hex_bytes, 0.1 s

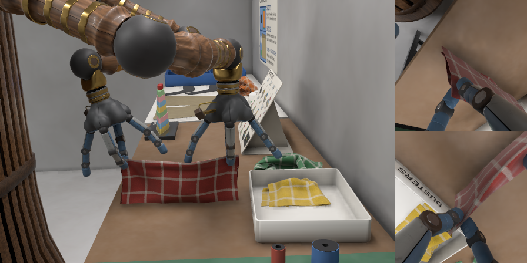R 73 389 1176, 0 100 1, 2 -1 100, 0, tips 0 -9 181, 115 0 177, 1 10 179, -129 0 171. L -222 390 1194, 27 96 -1, 9 -2 100, 0, tips 0 5 181, 115 0 177, -1 -15 181, -115 0 177. Base. Camera 522, -1 26 97, 100 4 0

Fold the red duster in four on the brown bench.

7FE7A583B80C8017FEFFF8008008008008008008008008008008008008127A9834800800800FFF800800800800800800800800800800800800800800800
